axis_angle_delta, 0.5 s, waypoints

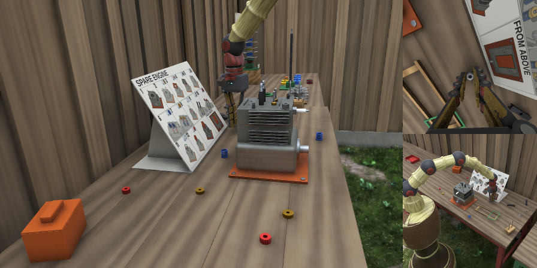R 687 -314 41, 0 0 -100, 94 -33 0, 15. Base. Camera 446 755 381, 32 -89 -33, -95 -31 -7

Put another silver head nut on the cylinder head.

position: -6.2 10.6 14.6; rotation: 0.01 0.01 1.00 23.7; gripper: 0.8
base: 0.0 0.0 0.0
